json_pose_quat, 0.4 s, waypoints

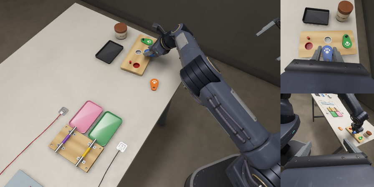R 456 -68 244, -9 85 -53, 91 28 29, 110. L 737 309 62, 49 40 -77, 63 -77 0, 39. Camera 77 617 851, 48 -20 -85, -35 -94 2
{"right": {"position": [0.456, -0.068, 0.244], "rotation": [0.300, -0.459, -0.743, -0.383], "gripper": 0.110}, "left": {"position": [0.737, 0.309, 0.062], "rotation": [0.115, -0.887, -0.315, -0.317], "gripper": 0.039}}

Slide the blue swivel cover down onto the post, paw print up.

{"right": {"position": [0.456, -0.067, 0.244]}, "left": {"position": [0.775, 0.340, 0.060], "rotation": [0.130, -0.880, -0.310, -0.336], "gripper": 0.029}}
